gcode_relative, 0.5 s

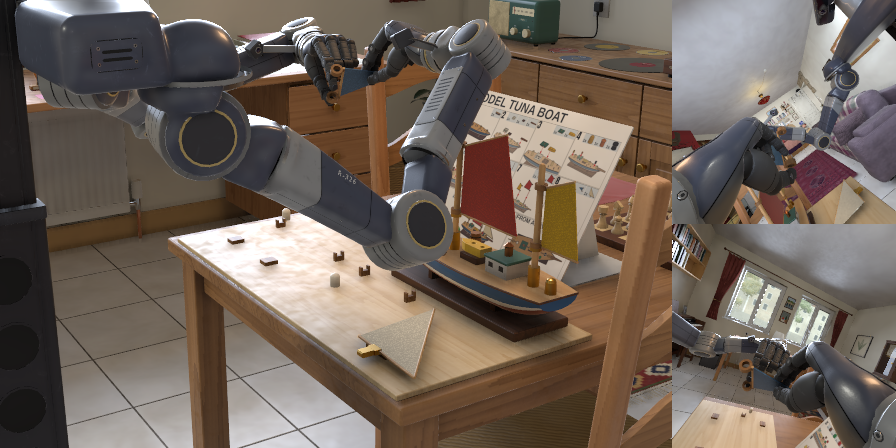R 509 70 371, -17 70 -69, 20 71 68, 0, tips 15 38 124, 24 53 126, 6 53 126, -10 42 58, -22 42 52. L 465 127 339, -20 -74 -65, 17 62 -76, 10, tips 15 -29 125, 15 -65 125, 6 -44 70, -10 -41 65, -22 -40 57. Base. Camera -359 -1230 651, 50 81 -32, 85 -52 -1

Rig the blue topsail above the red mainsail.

T2 G91 G1 X7.6 Y28.5 Z24.3 A0.0 B0.0 C0.0 S10.6
T2 M100 (middle) 0.1 0.2 2.5
T2 M100 (ring) 0.0 -0.2 0.9
T2 M100 (little) -0.1 0.1 1.6
